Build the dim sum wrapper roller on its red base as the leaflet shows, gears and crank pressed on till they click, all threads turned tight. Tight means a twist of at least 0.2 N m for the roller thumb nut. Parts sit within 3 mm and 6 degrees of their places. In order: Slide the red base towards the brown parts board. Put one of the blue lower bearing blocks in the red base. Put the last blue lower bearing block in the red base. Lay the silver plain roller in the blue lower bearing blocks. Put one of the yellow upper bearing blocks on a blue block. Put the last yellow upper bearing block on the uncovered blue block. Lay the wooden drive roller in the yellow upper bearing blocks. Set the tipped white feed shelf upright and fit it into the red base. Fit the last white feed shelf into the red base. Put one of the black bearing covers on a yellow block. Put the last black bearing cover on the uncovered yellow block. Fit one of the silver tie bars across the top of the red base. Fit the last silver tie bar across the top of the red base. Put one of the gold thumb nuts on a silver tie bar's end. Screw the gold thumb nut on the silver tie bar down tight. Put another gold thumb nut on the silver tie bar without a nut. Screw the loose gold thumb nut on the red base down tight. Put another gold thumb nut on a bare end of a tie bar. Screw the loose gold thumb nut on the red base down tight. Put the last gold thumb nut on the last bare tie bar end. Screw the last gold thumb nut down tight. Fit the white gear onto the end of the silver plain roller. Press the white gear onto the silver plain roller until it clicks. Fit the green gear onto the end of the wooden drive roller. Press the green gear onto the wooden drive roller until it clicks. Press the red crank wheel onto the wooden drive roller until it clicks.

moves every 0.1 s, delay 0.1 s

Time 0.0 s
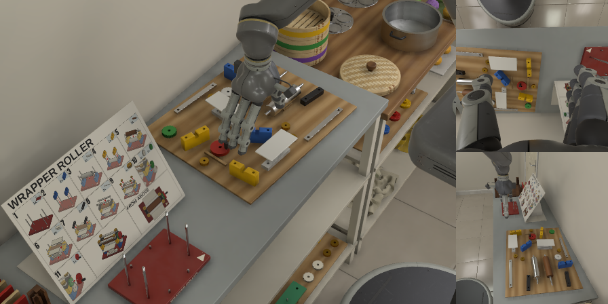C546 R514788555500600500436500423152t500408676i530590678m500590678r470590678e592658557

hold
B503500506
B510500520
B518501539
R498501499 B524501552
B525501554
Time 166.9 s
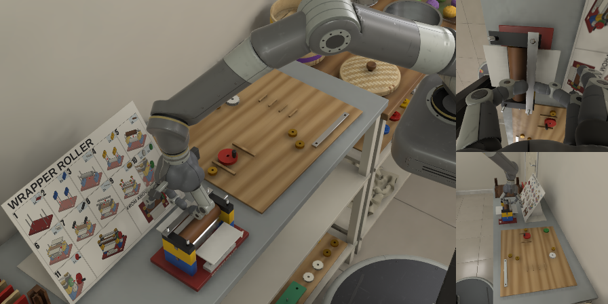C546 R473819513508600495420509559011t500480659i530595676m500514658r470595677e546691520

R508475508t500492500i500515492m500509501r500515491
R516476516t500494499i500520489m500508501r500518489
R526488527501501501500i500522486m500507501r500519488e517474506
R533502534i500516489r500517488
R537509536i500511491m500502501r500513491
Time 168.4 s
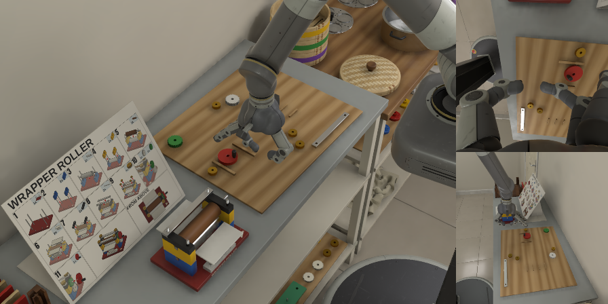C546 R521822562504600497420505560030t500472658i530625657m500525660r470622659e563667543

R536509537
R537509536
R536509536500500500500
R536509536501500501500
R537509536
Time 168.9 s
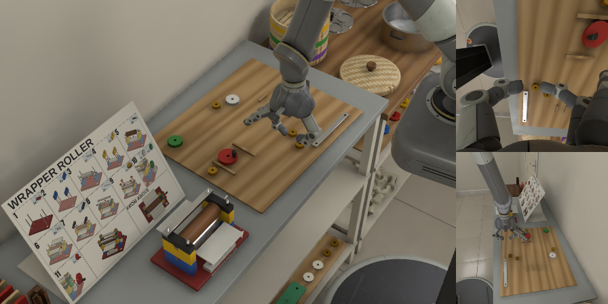C546 R543827584502600499421502561030t500472658i530625657m500525660r470622659e568665564

R537509537
R536510537500501500500
R536510537501501501500
R535509536
R532510532
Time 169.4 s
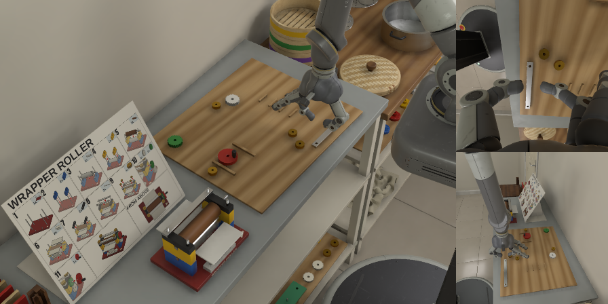C546 R561832602501600499421501561030t500472658i530625657m500525660r470622659e575667581

R527512527
R517514517
R508515508
R502510502501501501500
R500504500
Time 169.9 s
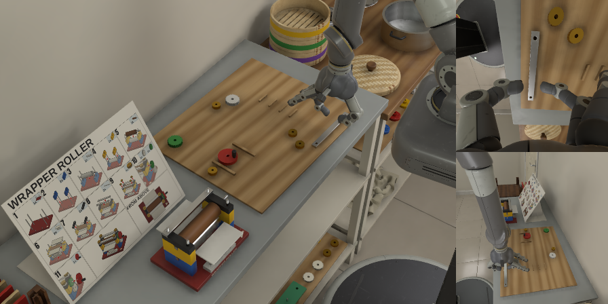C546 R571839612500600500421501561030t500472658i530625657m500525660r470622659e581673596

R500500500500500500500
hold
hold
R500500500
hold
hold
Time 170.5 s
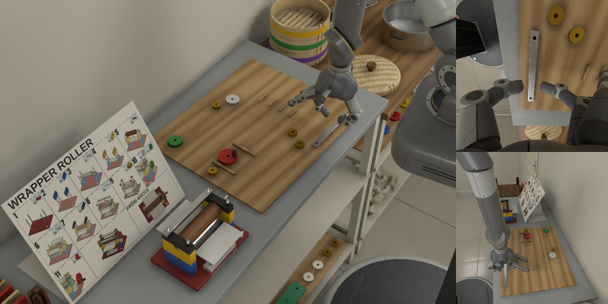C546 R571840612500600500421500562030t500472658i530625657m500525660r470622659e581673597

R499507499
R499514498
R499518499500501500500
R499519500
R499518499
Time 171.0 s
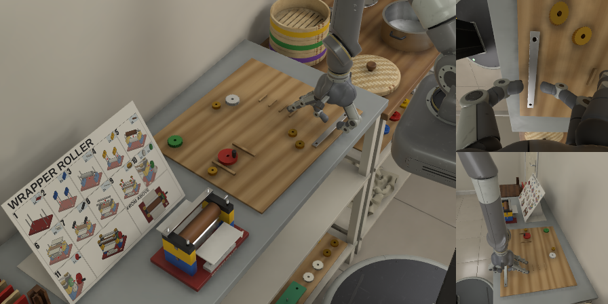C546 R570846612500600500422500562030t500472658i530625657m500525660r470622659e579678600

R500514499
R500507500
hold
Ri500498502
hold
Rt500504500m500496500r500502498
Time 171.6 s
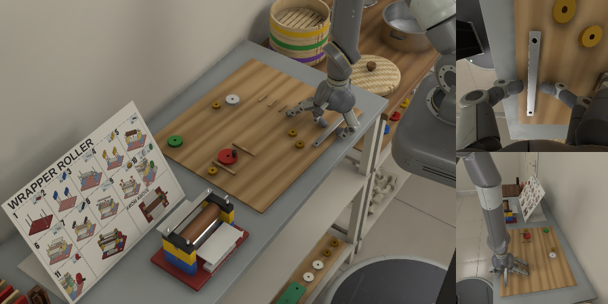C546 R570850612499600500422499563029t500472658i530626655m500525660r470622659e578683604

Rt500505500m500495500
R500502500
Rm500495500
Rt500503500m500496500
Rm500496501
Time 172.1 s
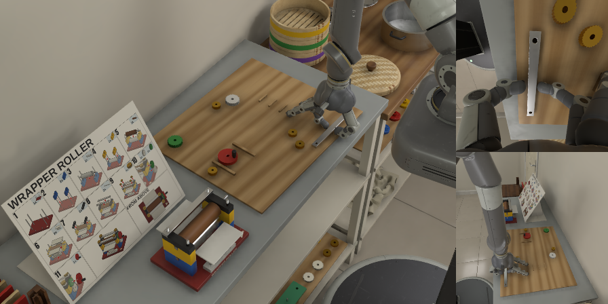C546 R570850611499600500422499562018t500477657i530626655m500519660r470621660e578683604

Rt500503501m500496501
Rt500503501m500495501
Rt500504500m500495500
Rt500499500m500499500
Rt500503498i500496504m500494496r500502498
Rt500507496i500493506m500487493r500498502
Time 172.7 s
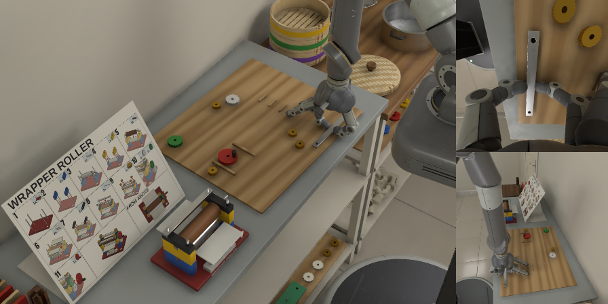C546 R570850612499600500422499562012t500480658i530626656m500515660r470621660e578683604

Rt500511494m500482489r500494505
R501498500i500492507m500484491r500492506
R501493500t500512495m500483491r500491507
R500486499i500493506r500492506
R499480497500498499500i500492506m500482490r500493505
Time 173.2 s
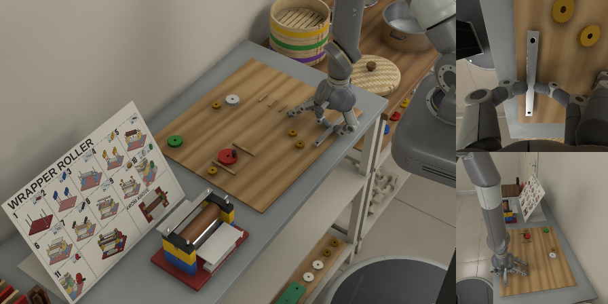C546 R570849612499600500422499563009t500481657i530621660m500513659r470614666e579681603

R494474489500491499500t500511494i500492506r500496503
R488472478500483499500i500492506m500481488
R482477466500474499500i500492505
R477483457500467500500i500492505
R474486454499464500500i500493504
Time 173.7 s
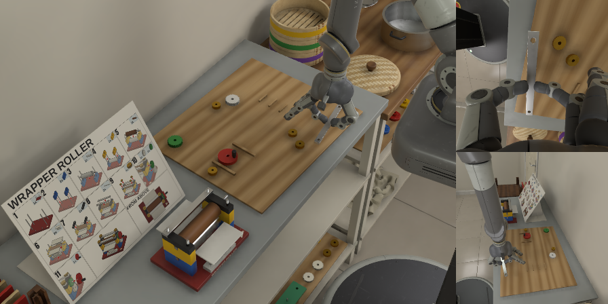C546 R564835600500600501406500535009t500481657i530608669m500513660r470608670e576668585

R474487454500463499500i500492504
R474487455500464500500
R473487455500465500500i500494503
R473487456499465500500i500494503
R471487456499465500500
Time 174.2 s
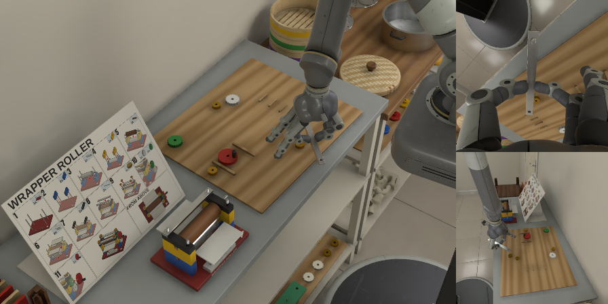C546 R551829577500600501404500474009t500481657i530600674m500513660r470608670e572663568

R470488457500466500500e497495473
R469488458500466500500e497496476
R469488458499466500500e498498482
R468487459499467500500e497500487
R467487459500467500500e495502490
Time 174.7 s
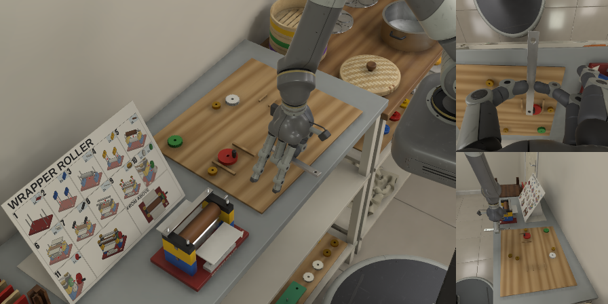C546 R535822554500600500441500419009t500481657i530595676m500513660r470608670e571661554

R466488460500467500500e493504493
R465489461499468500500e491507495
R464489462499469500500
R463488462500469501500
R463488463500469501500
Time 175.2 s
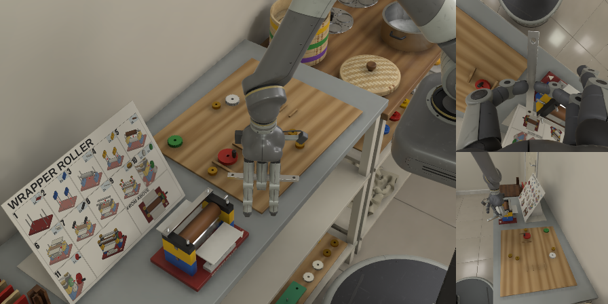C546 R514815530500600500505500400009t500481657i530595676m500513660r470608670e565665549

R462489463499470500500
R462489464499470500500
R462489464500470500500
R463490464500470501500
R467498467499473501500
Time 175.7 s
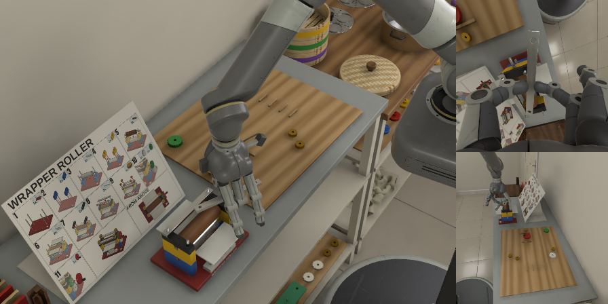C546 R495809511501600500555500417009t500481657i530595676m500513660r470608670e557672547

R472507473500477501500
R483514484500486501500
R494517493
R499511500499499501500
hold
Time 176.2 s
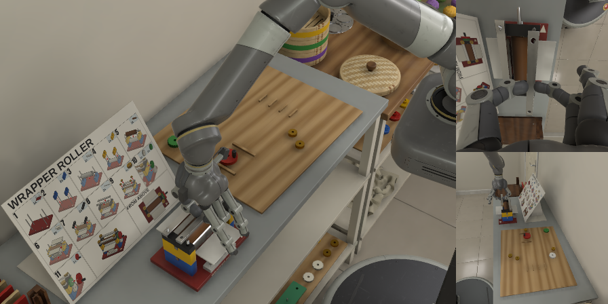C546 R483814499500600500580500440009t500481657i530595676m500513660r470608670e547684542

R500500501500500500500
hold
hold
hold
hold
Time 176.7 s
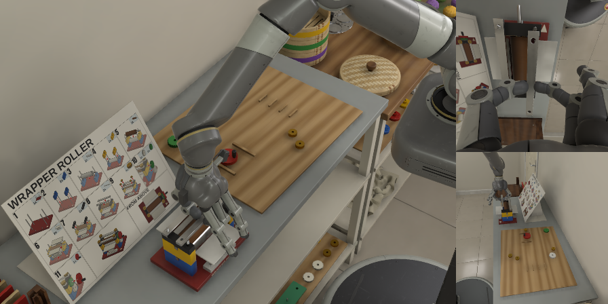C546 R483814499500600500580500440009t500481657i530595676m500513660r470608670e547684543

hold
hold
R504500503501500502500
R507501506502500504500
R508502507502500504500
R506503505502500503500
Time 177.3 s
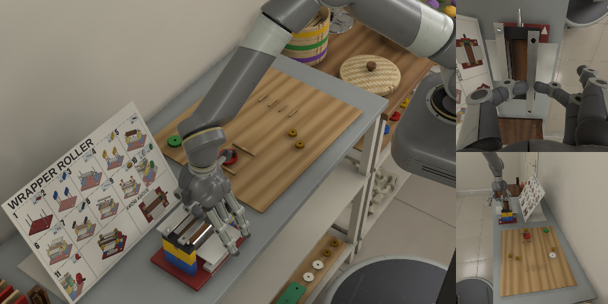C546 R484815501497600502580503440009t500481657i530595676m500513660r470608670e549682542

R503505503
R501506501501500500500
R501507501
R500506500
R500504500
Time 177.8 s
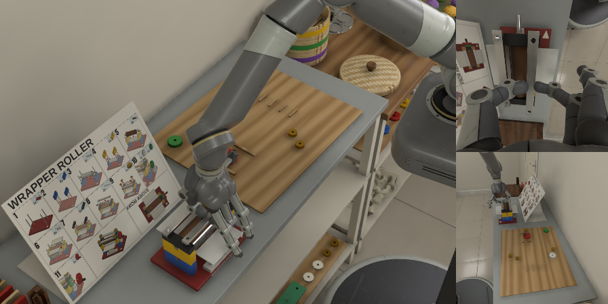C546 R486817502495600504580506440009t500481657i530595676m500513660r470608670e549682541

hold
hold
hold
R500503500
R500506500
R500507500
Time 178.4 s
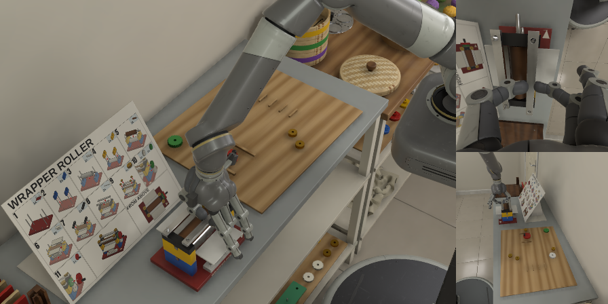C546 R485819502495600504580506440009t500481657i530595676m500513660r470608670e549683541

R500506500
R500504500
hold
hold
Rt500506497m500490495
R501502501500499500500t500501500m500499500
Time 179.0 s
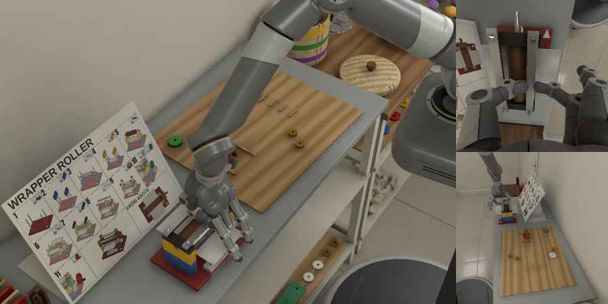C546 R485821502495600504580507440008t500481658i530595676m500513660r470608670e548684540

R501502501500500500500t500498500m500501500
R501500501t500497500m500503500
R501492501t500495500m500505500
R501483502t500492500i500508496m500510500r500505497
R506475507t500490500i500517491m500513500r500511492
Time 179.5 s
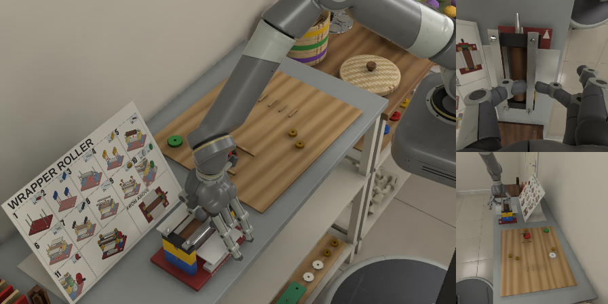C546 R485819502494600504580507440015t500478658i530595676m500516660r470608670e548683540

R512475516t500493500i500523486r500511492
R520488528499501499500i500519487r500512491
R526505537r500506495
R528514541i500508493r500506495
R527515541500500499500i500505495
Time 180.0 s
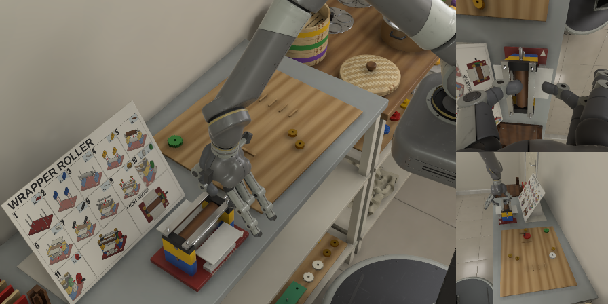C546 R497815518495600503580506440035t500470658i530620661m500528660r470622659e557672550

R523516543499501498500r500502498
R516517546i500502498
R507518547i500502499r500502498
R499517546499500498500
R489517545
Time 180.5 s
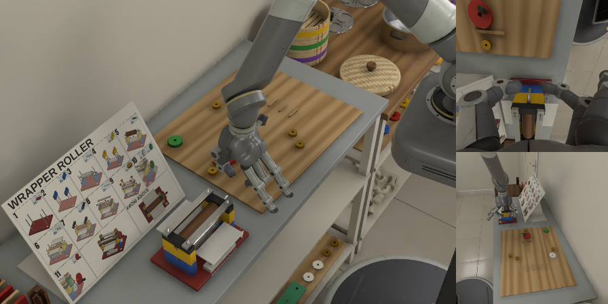C546 R504823540497600502579504439035t500470658i530625656m500528660r470622659e559673561

R479517545500501499500
R474516542500501499500
R472515539
R474516536500501500500
R478517530499501500500
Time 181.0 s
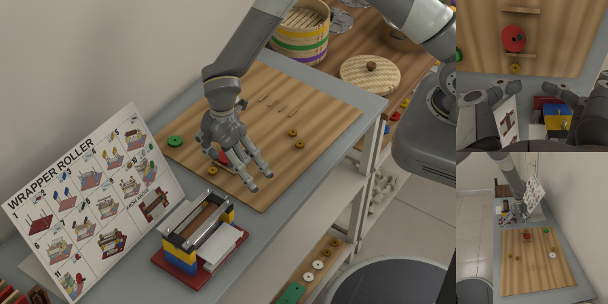C546 R492832563500600500579501439035t500470658i530625657m500528660r470623659e554685576

R487517518
R494516507
R498510501
hold
hold
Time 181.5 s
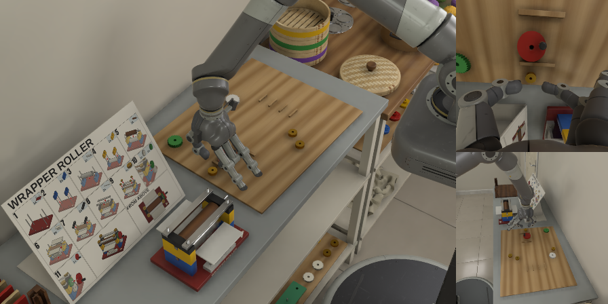C546 R486839570500600500578500438035t500470658i530625657m500528660r470623659e550696582

hold
hold
R499507499
R497514498
R497519498
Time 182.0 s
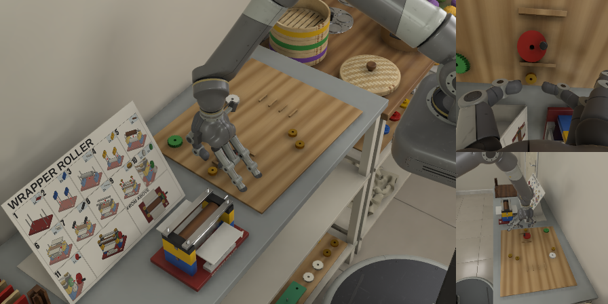C546 R486843570500600500578500438035t500470658i530625657m500528660r470623659e549698581

R497519499
R499517499
R500514500
R500508500
hold
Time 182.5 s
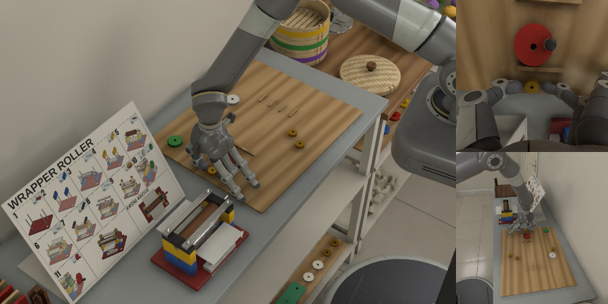C546 R485850569499600500578500438035t500470658i530625657m500528659r470623659e546704581

hold
Rt500505501m500496501r500502498
hold
Rm500496501
Rt500503500m500495500
Rt500503500m500495500
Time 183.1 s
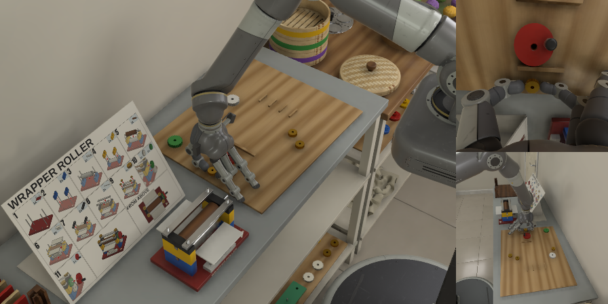C546 R485850569499600500578501438026t500474658i530625657m500524660r470622660e546704581

R501502500500500499500m500495500
Rt500503500m500495500
Rt500499500m500499500
Rt500502498i500497502m500495497r500501499
Rt500505497i500493506m500491495r500497503
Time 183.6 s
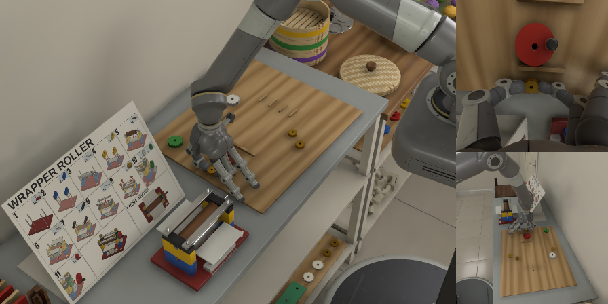C546 R485850569500600500579500438022t500475658i530625657m500520660r470622660e546704581

R501499500t500506497i500492507m500490495r500493506
R501495500t500507498i500492506m500490496r500491507
R501490500i500492506r500491507
R500484500i500492506m500490496r500493505
R499476499i500492505r500495504
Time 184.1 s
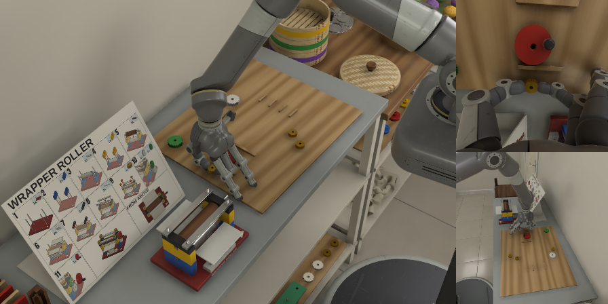C546 R485847569500600500578500438019t500477657i530614666m500519659r470613667e546702581

R499467498i500492505
R498461492500498500500i500493505r500497502
R494458483500497500500i500492504m500489495r500499501
R490460472500495500500
R488466464500494499500i500499500
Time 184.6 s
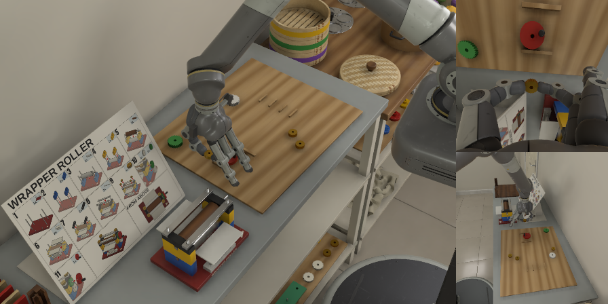C546 R483828564499600500580501441019t500477657i530602673m500519659r470607671e552690579

R486471460500493499500i500497501
R486473459500493500500i500495502
R485474458500494500500
R485477456500495500500
R485481455500495500500
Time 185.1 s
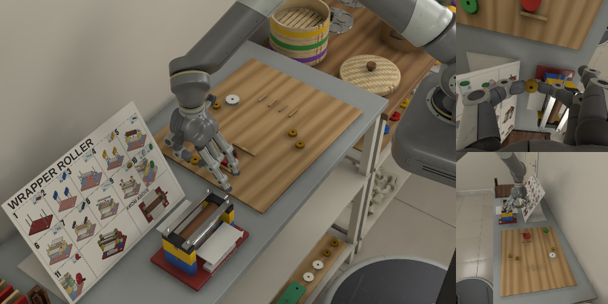C546 R476812542500600500587500451019t500477657i530596676m500519659r470608670e551684568

R485485454500496500500
R485490453500497500500
R485495452
R484500451
R485505451500501500500
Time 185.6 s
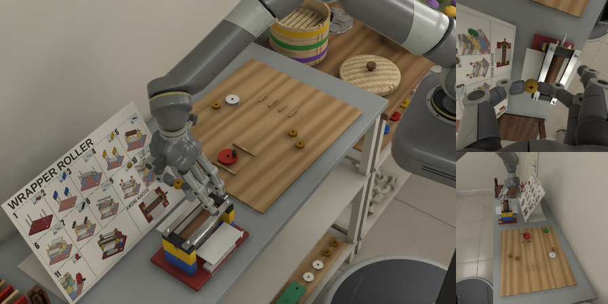C546 R467806516500600500590500456019t500477657i530595676m500519659r470608670e546688554

R486508454
R487509459500501501500
R490511470
R495514484499501501500
R498513495
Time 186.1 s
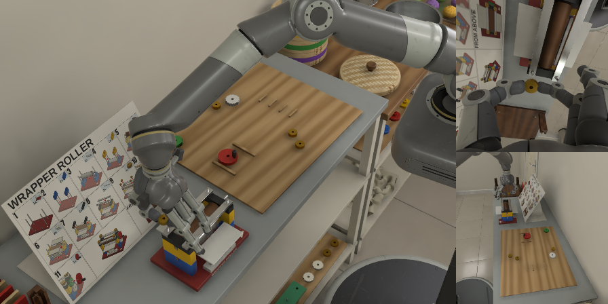C546 R461812494500600501589500454019t500477657i530595676m500519659r470608670e539699538

hold
R501501500500500500500
R501499500
hold
hold
hold
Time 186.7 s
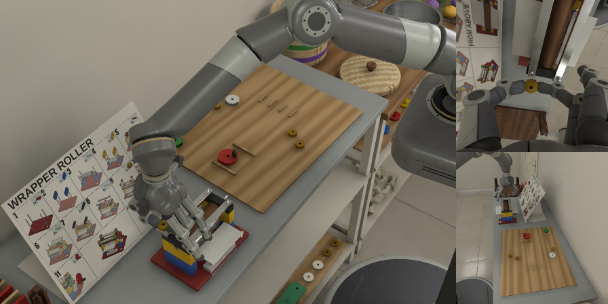C546 R461814494500600500589500454019t500477657i530595676m500519659r470608670e538702537

R500500500
hold
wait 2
R501500501500502500500
R502501502500505500500
R502501503500506500500
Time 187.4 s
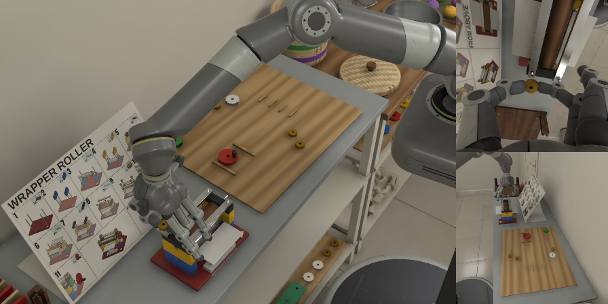C546 R461814494500600500588500452019t500477657i530595676m500519659r470608670e538702537

R502501503500505500500
R502501503500505500500
R502501503501506499500
R502502503501506499500
R502503502500504500500
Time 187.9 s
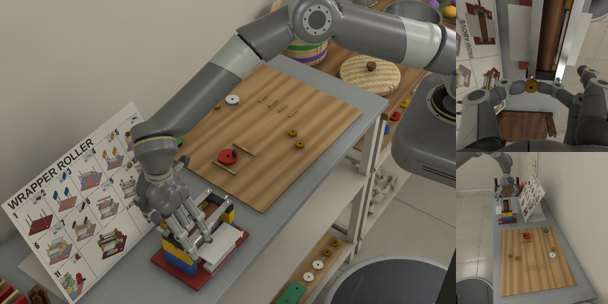C546 R462815496501600501582500442019t500477657i530595676m500519659r470608670e539701537

R501505502500502500500
R500506501500501500500
R500507500
R500506500
R501504500
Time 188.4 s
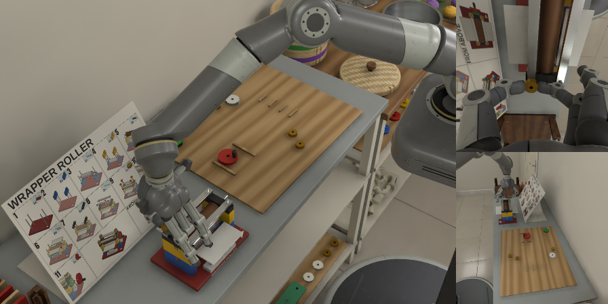C546 R462818496501600501580500440019t500477657i530595676m500519659r470608670e538702537

hold
R500500500
hold
hold
R500499500500499500500t500503499m500494498
R500499500500498500500t500499500m500499500
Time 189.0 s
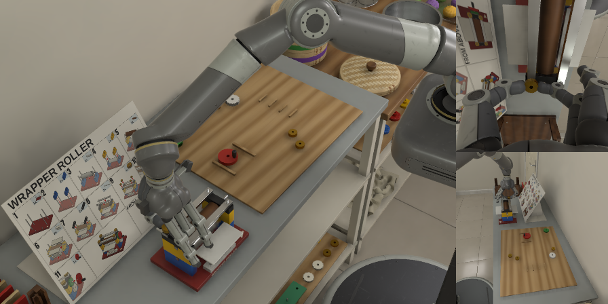C546 R462819496501600501580500440019t500476657i530595676m500519659r470608670e538703537

R500499500500500500500t500498500m500501500
R500499500501502499500t500498500m500502500
R499497500503501495500
R499494499506499491500m500501499
R499496498504491493500
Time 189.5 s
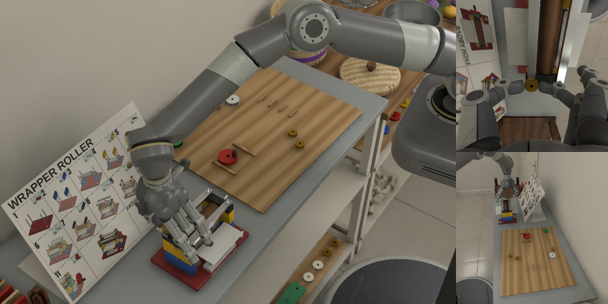C546 R462818496508600505580497440024t500474658i530595676m500521660r470608670e537707533

R500499499500484497500
R501499502499488499500i500513493m500501500r500507495
Ri500517491r500512491
Rt500501500i500517490m500501501r500512491
Ri500516489m500501501r500510491
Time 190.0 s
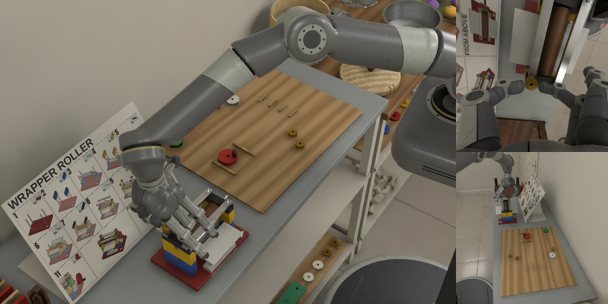C546 R462817496510599506588494454025t500474658i530610668m500522659r470617663e536709532

Rt500505500i500515489m500497500r500507493
R500500500500501500500t500505500m500495500
R500500500500502500500t500505500
R501500500500502500500t500499500m500495500
R501500500501506500500t500501499i500499501m500496498r500504496
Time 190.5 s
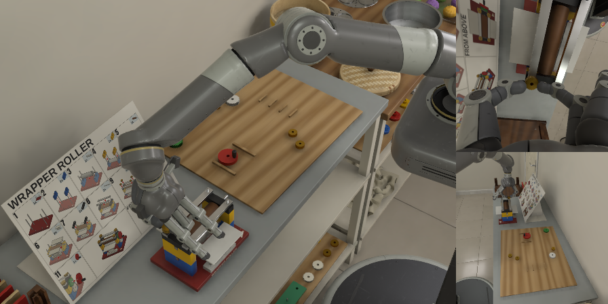C546 R462817496510599506587494452018t500478658i530624657m500519660r470619662e536709532

R501501500503523501500t500502498i500496503r500502498e504495483
R500501500505542503500t500505498i500495504m500496497r500501499e506492476
R499500499505550504500t500504499i500495504m500496499r500501499
R500500500505551504500i500494505
R500500500505552503500i500494505r500502498
